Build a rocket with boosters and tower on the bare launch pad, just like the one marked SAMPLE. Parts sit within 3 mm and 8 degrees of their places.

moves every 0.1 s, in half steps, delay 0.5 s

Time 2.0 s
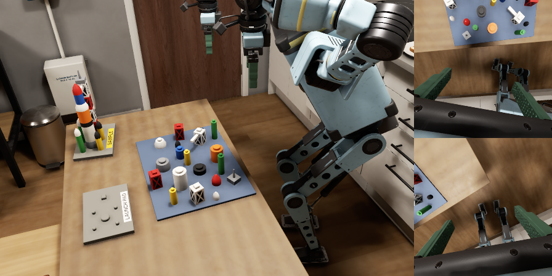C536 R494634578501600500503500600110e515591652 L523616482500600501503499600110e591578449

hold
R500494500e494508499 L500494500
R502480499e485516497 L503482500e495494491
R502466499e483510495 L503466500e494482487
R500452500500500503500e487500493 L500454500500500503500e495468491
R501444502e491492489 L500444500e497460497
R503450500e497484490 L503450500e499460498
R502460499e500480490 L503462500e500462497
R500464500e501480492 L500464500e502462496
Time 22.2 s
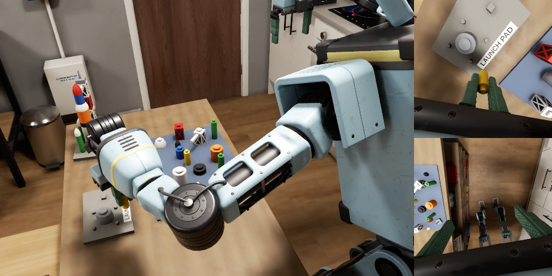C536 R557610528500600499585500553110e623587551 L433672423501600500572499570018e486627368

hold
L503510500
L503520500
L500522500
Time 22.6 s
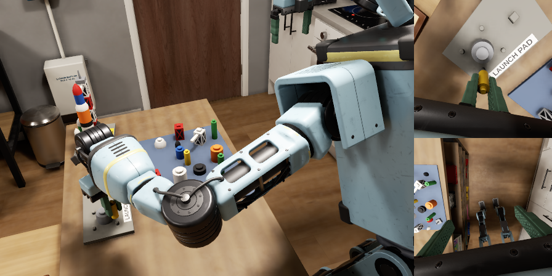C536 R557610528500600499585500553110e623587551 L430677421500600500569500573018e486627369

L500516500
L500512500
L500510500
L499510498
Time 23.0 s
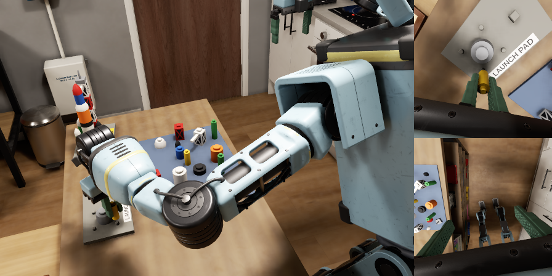C536 R557610528500600500585500553110e623587551 L430679421500600500569500573018e486627369

L499510498
L500510500
L500508500
hold
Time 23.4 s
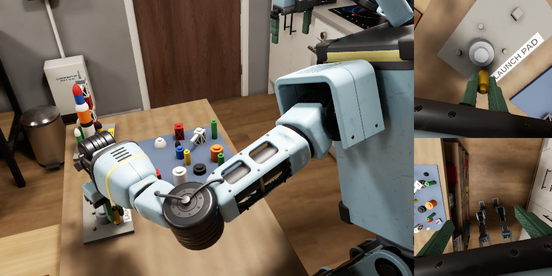C536 R557610528500600500585500553110e623587551 L430682421500600500569500573018e487628369

hold
hold
L502504499500500500511
hold
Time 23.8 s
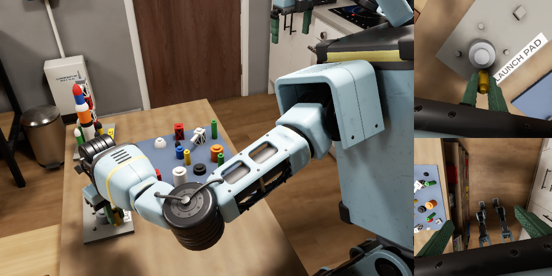C536 R557610528500600500585500553110e623587551 L430684421500600500569500573018e487628369

L500502500
hold
hold
hold
L500478500
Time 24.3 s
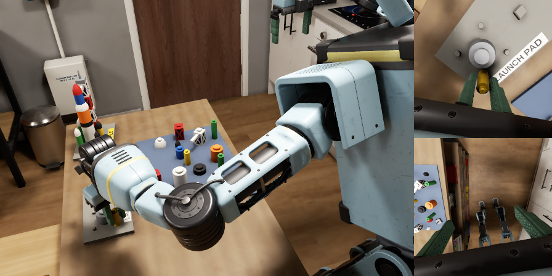C536 R557610528500600499585500553110e623587551 L430684421500600500569500573029e487629369

L503452503
L509432514500504500500
L518424529500510500500
L534440552500516500500
L549464573499522498506
L554484582499526498500
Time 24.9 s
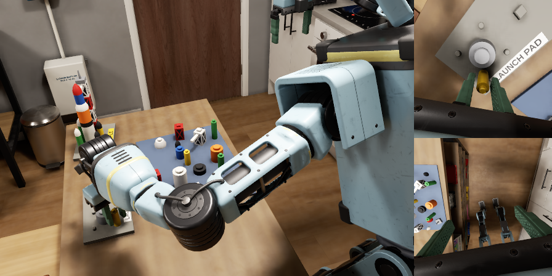C536 R556610528500600499585500553110e623587551 L430681421500600500569500573029e487628369

L557496585502526499500
L558502584502526499500
L558504584502526499500e472374551
L559506586502526499500
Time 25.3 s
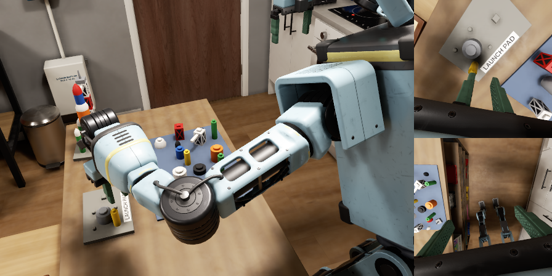C536 R557610528500600500585500553110e623587551 L436667430499600500575501566029e483621371

L561508587502526499500
L558506587502526499500
L559508589502526499500
L557508583502524499500
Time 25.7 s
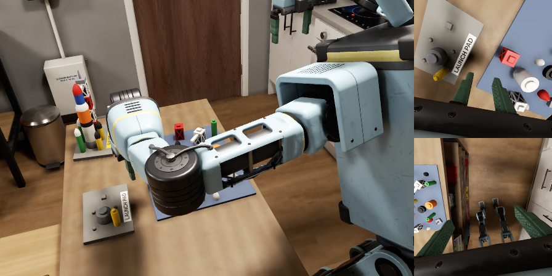C536 R556610528500600500585500553110e623587551 L449666448499600499587501550035e478599379

L551506572503522497500
L537504555503516497500
L523502538503510500500
L511502520501506502500
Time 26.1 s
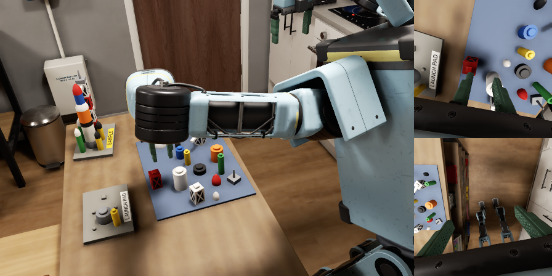C536 R557610528500600500585500553110e623587551 L462667467500600499595501532035e475582400

L505502506
hold
hold
L503518500
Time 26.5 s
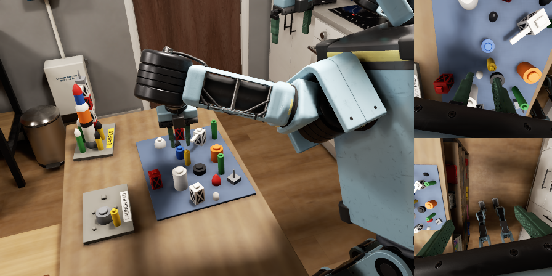C536 R557610529500600500585500553110e623587551 L472668480500600499598500518035e475578413

L506538501
L503550500
L501552502
L502544499
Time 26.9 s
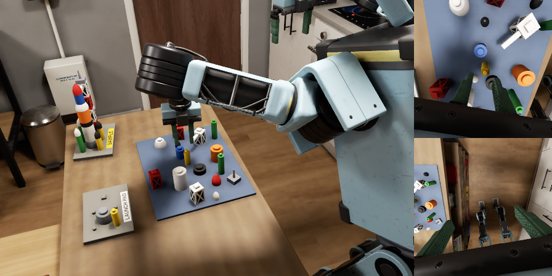C536 R557610528500600500585500553110e623587551 L473669482500600500599501516035e475578414

L502534499
L500524500
L500516500
L500508500
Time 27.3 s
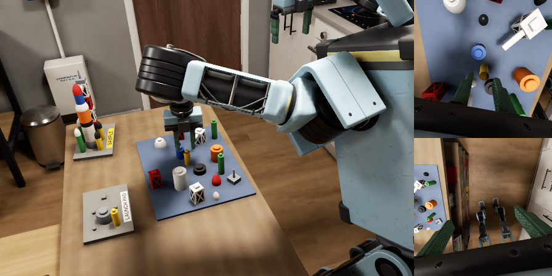C536 R557610528500600500585500553110e623587551 L473677482500600500599500517035e474581418

hold
hold
L500500500500500500465
hold
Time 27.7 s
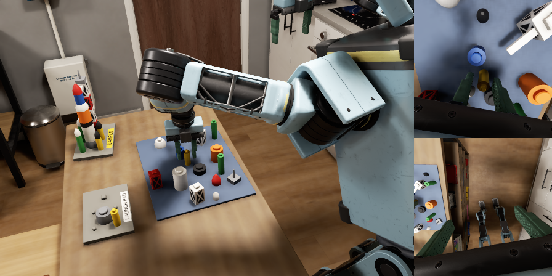C536 R557610528500600500585500553110e623587551 L474684482500600500599500517035e473584420

hold
hold
L500496500
L500478500
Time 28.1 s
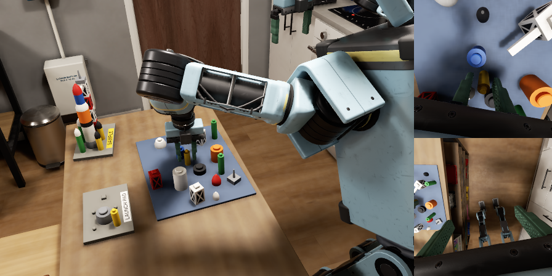C536 R557610528500600500585500553110e623587551 L474685482499600500599501517033e473584421

L497458500
L487438493499504498500
L471428480499508498500
L445444464500512500500
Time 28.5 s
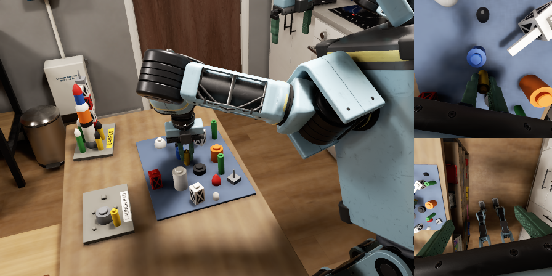C536 R557610528500600499585500553110e623587551 L474685482500600500599501517018e473584420

L424468451500514500500
L413488444497516500500
L409496442498516501500
L414500438498516501500
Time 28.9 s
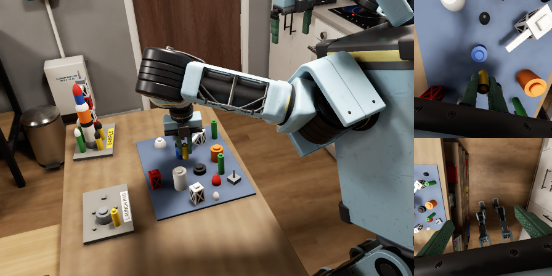C536 R557610529500600499585500553110e623587551 L471674481500600500599500514018e474580413

L419500432498516501500
L424500425498516501500
L431502422498516501500
L439504415500516500500
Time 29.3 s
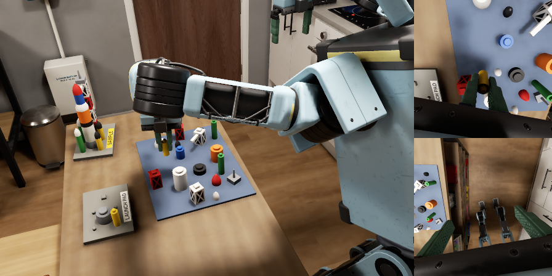C536 R556610528500600499585500553110e623587551 L455667470501600500600499503018e474584400

L448508414500516500500
L461522426498514501500
L472536443498512501500
L483536470
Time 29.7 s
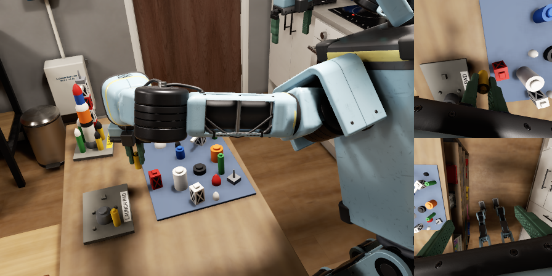C536 R557610528500600499585500553110e623587551 L437667455500600500600500490018e475591390

L494530489
L499516498
L500506500
hold
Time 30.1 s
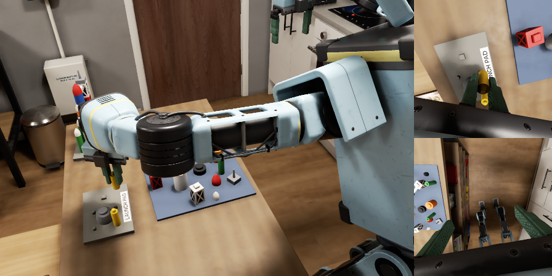C536 R557610528500600500585500553110e623587551 L427671438500600501598500479018e477600381

hold
L503510503
L507520505
L505520503
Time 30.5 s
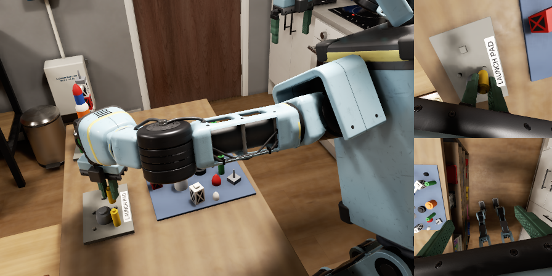C536 R557610529500600499585500553110e623587551 L425676435500600500597500478018e477600382

L501516502500502500500
L498512501
L500510500
L500510500
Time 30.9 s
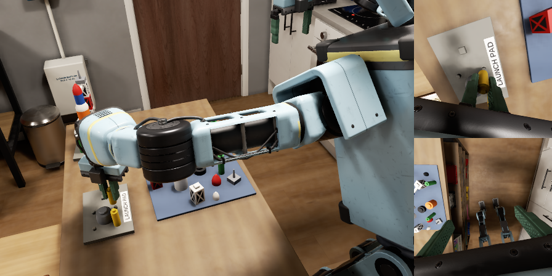C536 R557610528500600500585500553110e623587551 L426679436500600500598500478018e476600383

L500510500
L500510500
L500508500
hold
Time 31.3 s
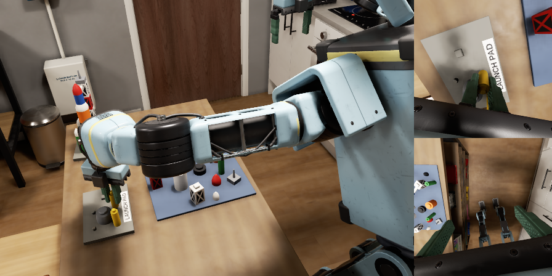C536 R557610528500600500585500553110e623587551 L426682436500600500597500477018e476599384

hold
hold
L500502500500500500511
hold
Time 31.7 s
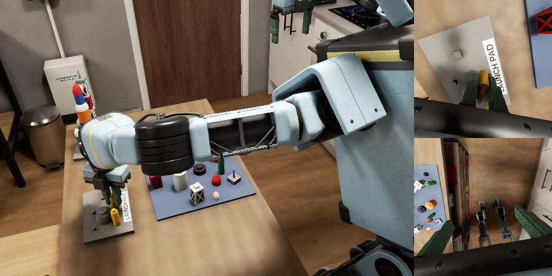C536 R557610528500600500585500553110e623587551 L426684436500600500597500477018e475599385

hold
hold
hold
hold
L500480500
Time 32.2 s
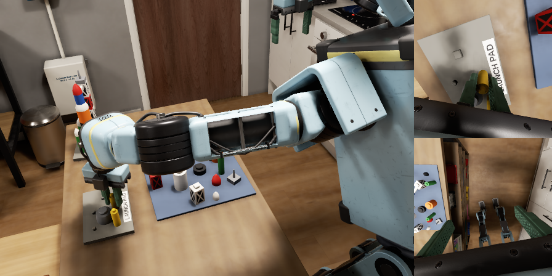C536 R557610528500600499585500553110e623587551 L426684436500600500597500477029e475599385

L501456502500498500500
L508438507500492500500
L516434513500486500517
L527448524500478500500
L541468534500470500500
L546484537500466500500e498496501
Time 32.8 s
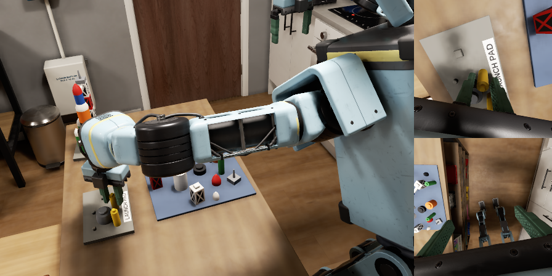C536 R556610528500600499585500553110e623587551 L426679436500600500597500478029e476600383

L548494541500466500500e496492508
L550500542502466499500e494486512
L548502541502466499500e494484515
L547504542502466499500
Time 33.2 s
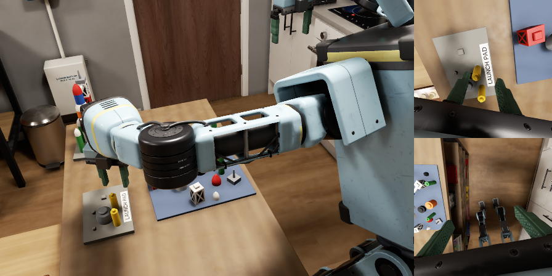C536 R557610528500600499585500553110e623587551 L432668441499600500600501494046e477600380

L547508539500466500500
L539506533500472500500
L529504526502480499500
L516502513
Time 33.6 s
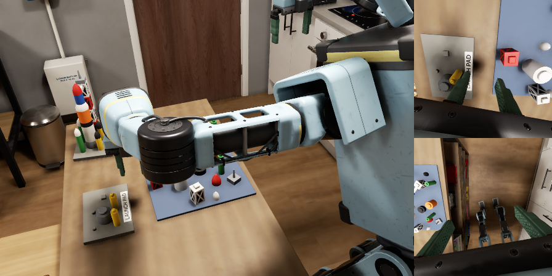C536 R557610528500600500585500553110e623587551 L443667450500600500598500520046e477598382

L505502503
hold
L500500500500500500500
hold
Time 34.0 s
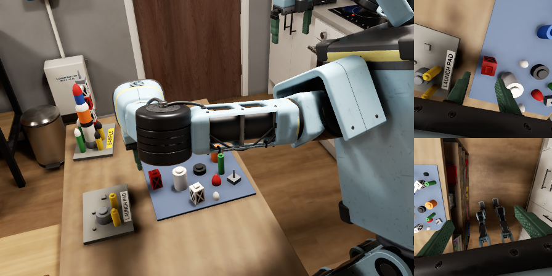C536 R557610528500600499585500553110e623587551 L451668457500600500592500540046e475593387

L498502501
L498520504
L497538505
L497550505500502500500
L498554501
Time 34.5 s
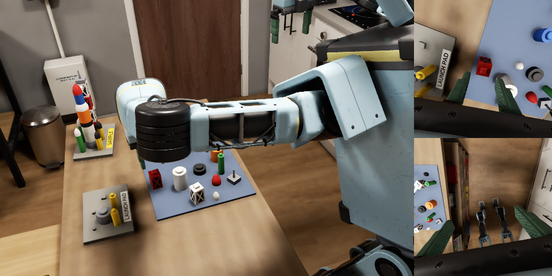C536 R557610528500600500585500553110e623587551 L452668457500600500591500541046e475593387

L500546500
L500534500
L500524500
L500518500
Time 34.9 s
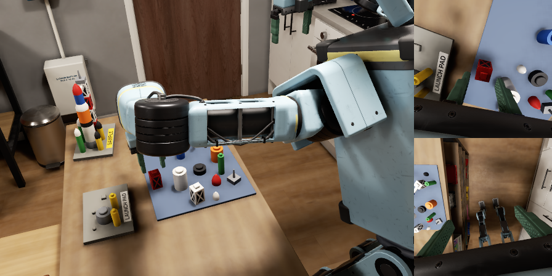C536 R557610528500600500585500553110e623587551 L451676458500600500591500541046e474592391

hold
hold
hold
L502500499500500500460
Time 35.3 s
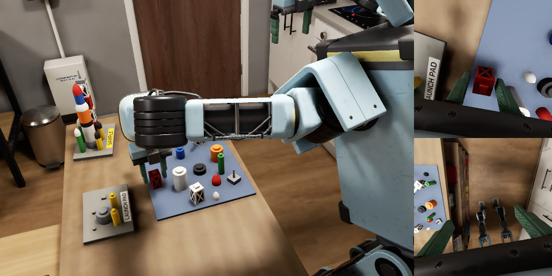C536 R557610528500600500585500553110e623587551 L451684458500600500591500540046e473593395

L500500500500500500460
L500500500500500500461
hold
L499492498
L496472498
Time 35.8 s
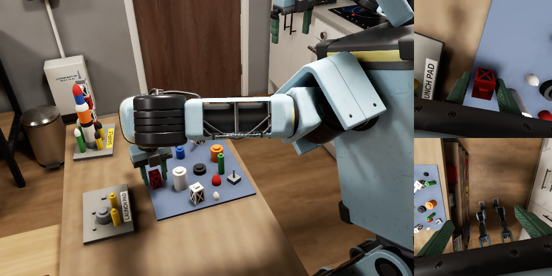C536 R557610528500600500585500553110e623587551 L451685459500600500591500541045e473593395

L478458492500502500500
L448456483500506500500
L425462474500506500500
L411468469498508501500
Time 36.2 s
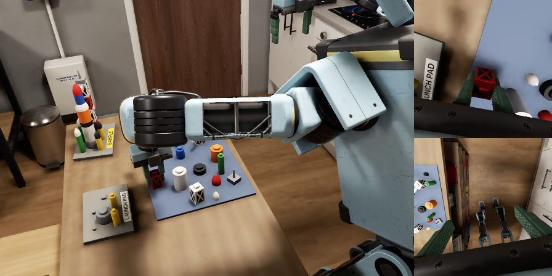C536 R557610528500600499585500553110e623587551 L451685458500600500591500540029e473593394

L407476468498510501500
L407480468498510501500
L414492470498508501500
L429510476498506501500
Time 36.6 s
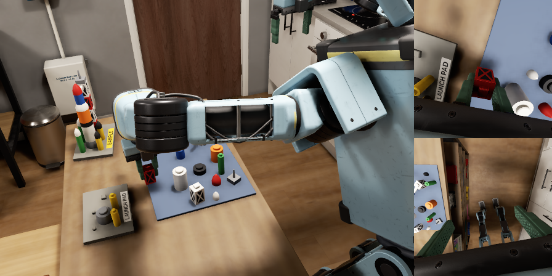C536 R557610528500600499585500553110e623587551 L443676456500600500593500538029e474593391

L452522485
L478526495501502502500
L494522499
hold
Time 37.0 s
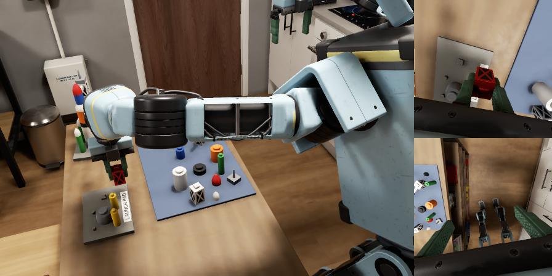C536 R557610528500600500585500553110e623587551 L423671449500600500595500531029e473592397

hold
hold
hold
L503512500
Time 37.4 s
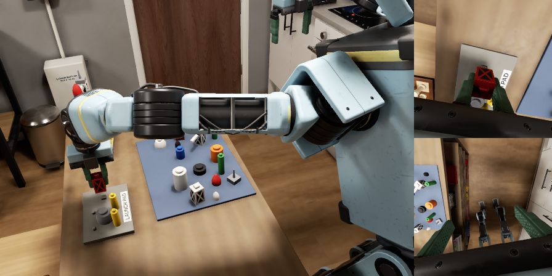C536 R556610529500600500585500553110e623587551 L414676446500600500596500529029e472594402

L504522499
L503522500
L501516502
L500512500
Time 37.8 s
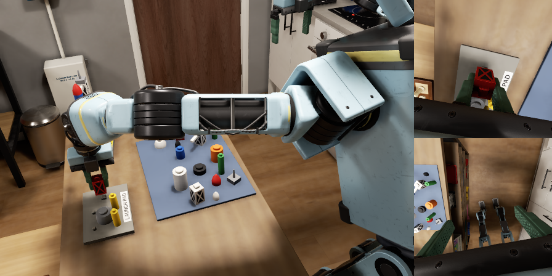C536 R557610528500600500585500553110e623587551 L415677446500600501596500529029e472594402

L500510500
L498510501
L500510500
L500508500
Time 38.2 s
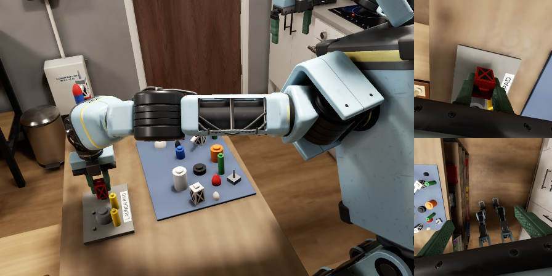C536 R556610528500600500585500553110e623587551 L415681446500600500596500529029e471596403

L500506500
L500506500
hold
hold
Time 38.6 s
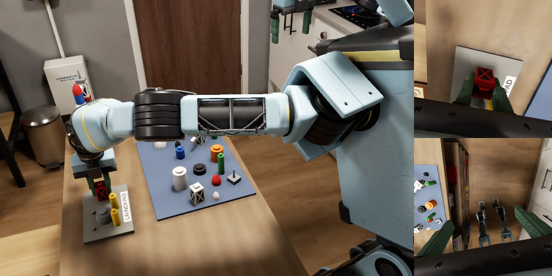C536 R557610528500600500585500553110e623587551 L415684446500600500596500529029e471597404

L498500501
hold
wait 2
L500502500500500500511
hold
